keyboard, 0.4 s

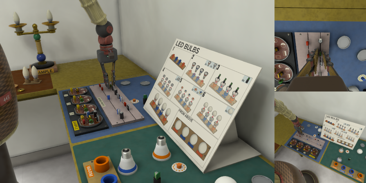R -165 469 1242, 1 100 0, 92 -1 40, 17. Base. Camera 1286, -2 39 92, 100 6 0

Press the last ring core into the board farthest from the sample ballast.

> d1 x17
